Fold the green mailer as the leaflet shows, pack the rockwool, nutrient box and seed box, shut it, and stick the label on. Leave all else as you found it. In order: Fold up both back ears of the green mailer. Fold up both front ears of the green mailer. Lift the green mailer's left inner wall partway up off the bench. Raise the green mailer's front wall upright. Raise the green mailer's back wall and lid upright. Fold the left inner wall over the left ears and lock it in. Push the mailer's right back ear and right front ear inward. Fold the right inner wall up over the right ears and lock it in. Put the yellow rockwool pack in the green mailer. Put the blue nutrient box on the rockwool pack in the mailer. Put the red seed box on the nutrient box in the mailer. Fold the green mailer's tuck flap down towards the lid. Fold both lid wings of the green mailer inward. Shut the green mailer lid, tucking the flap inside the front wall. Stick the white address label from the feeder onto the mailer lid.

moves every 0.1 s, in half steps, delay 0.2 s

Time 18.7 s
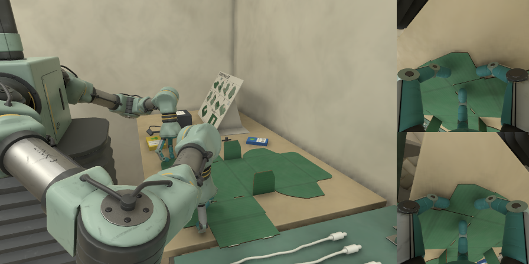C521 R495608385493596526475473593050t500464634i527516633m473516633e476552303 L472608467507596474474527593049t500535634i527484632m473484632e416570527

R496464505530500509500 L499464496470500491500t500492497
R496462508533500510500t500509497 L501462492467500490500e469528499
R495458514536500510500t500509496 L502460486464502490500t500491497
R492456519537498509500t500509496 L502458480464502490500t500491498
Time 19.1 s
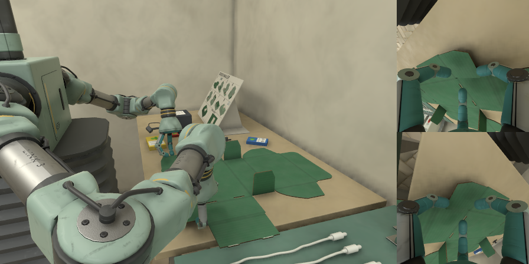C521 R494603385489591539476460588050t500465634i527516633m473516633e471552297 L472603467511591461475541588049t500535633i527484632m473484632e411573529

R491458525536498510500t500508498 L504460476464502490500
R489462529532498508500 L505464471468500492500
R489466534523500507500t500502502 L506468465478500494500t500498502
R487468538t500499504 L508470461488500497500t500501503
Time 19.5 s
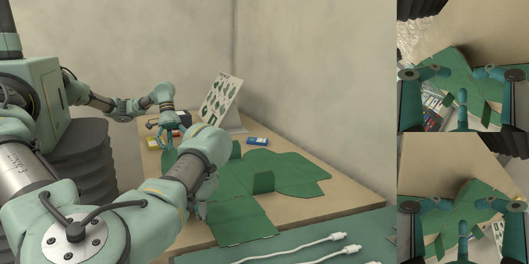C521 R494596388485582556478442579044t500473629i527516633m473516633e468553294 L473595464516581444479558579043t500526630i527484632m473484632e408577528

R486472544t500497504 L510472457t500503504
R486476547t500496504 L512478453t500505504
R484484551t500495504 L512484450t500506503
R484490551t500494503 L512490450t500507503
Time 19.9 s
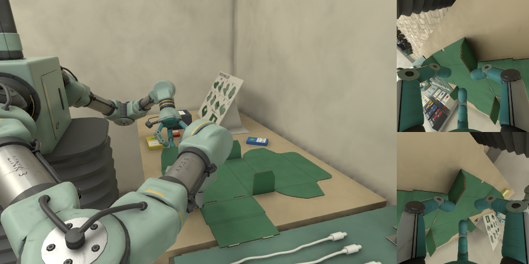C521 R492590394483577562480436574043t500475631i527516633m473516633e470554297 L474590458517577438480564574043t500525631i527484632m473484632e412578525

R482498552499500498500t500494503 L512498450500500500500t500507503
R484504551496500498500t500493503 L512504447503500500500t500506503
R484508551493500498500 L511510449506500501500t500503501
R484512548490500497500 L510512451508500501500
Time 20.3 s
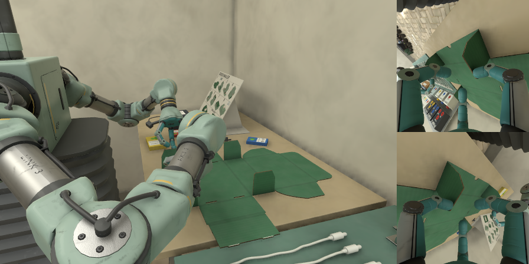C521 R490589403483577561480436574047t500469634i527516633m473516633e474556303 L477589450517577439479564574047t500532634i527484632m473484632e418579520

R487516535490500497500t500499500 L506516465511500501500
R490518523490500497500 L504518479511500501500
R494526512493500498500 L501526489508500501500t500499500
R495536509 L501536492
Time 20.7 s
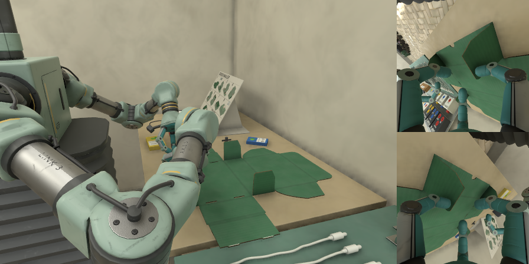C521 R488592410484580557479440577048t500467634i527516633m473516633e478557310 L479592442516580443479560577048t500534634i527484632m473484632e423579516

R496542508t500501500 L499542493
R496542508 L499544493t500499501
R496538505t500501501 L499538493
R496534505 L499532493
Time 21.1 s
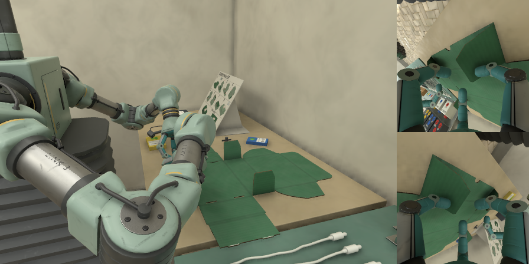C521 R487598411485582555478442579048t500467634i527516633m473516633e478560312 L479598441516582445479557579047t500532634i527484632m473484632e422581515

R496526505 L499524496
R495518504t500499500 L500518497
R497510502t500499500 L499512498
hold
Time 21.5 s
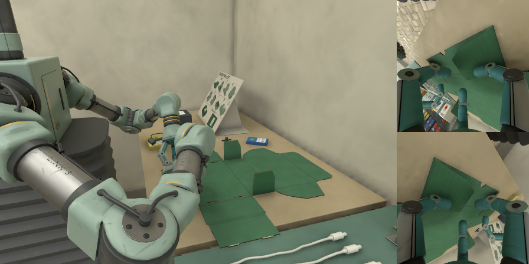C521 R487604412485582555478443579047t500469635i527516633m473516633e477563312 L479604440516582445479557579046t500531634i527484632m473484632e421584513

Rt500498501 Lt500502501
Lt500503501
hold
R498500501 L499500498
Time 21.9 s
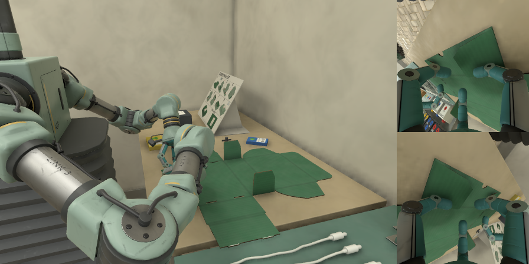C521 R487604412485582555478443580046t500470634i527516633m473516633e478563313 L479604440516583446479556580045t500529634i527484632m473484632e421584513

R499480498500500500500 L498478504498500501500t500504501
R499456493497500500500t500497501 L495450509501500502500
R502428486496500498500t500497501 L493418521507500502500t500503501
R504412479490500497500 L490402533512500503500
R517408477484500495500t500500499 L493402559516500505500t500499499
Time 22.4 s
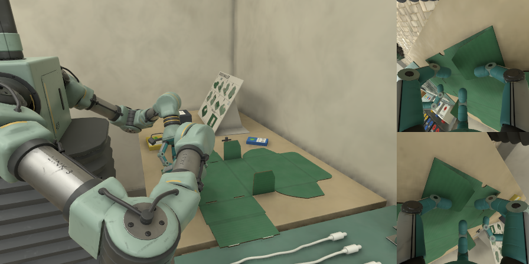C521 R488601412485583554478444580047t500468635i527516633m473516633e479559312 L479600441515583446478556580048t500533634i527484632m473484632e424580515

R532414483472500494500t500501498 L501416586519500505500t500498498
R552446521465500491500t500502498 L519442612519500505500
R565478564461500489500 L533470627518500506500
R572506596460500488500 L543488634516500505500
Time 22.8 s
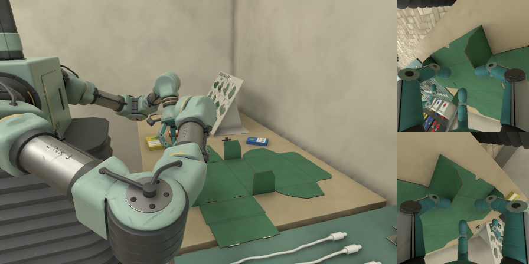C521 R491586408488589545477454586047t500468633i527516633m473516633e485547317 L479585451513588455477547585047t500532633i527484632m473484632e427565523

R573518603460500488500 L546500637516500505500
R559538596460500488500 L541516631516500505500
R540556581460500488500 L530536621518500504500
R518574559466500489500 L517558601515500503500
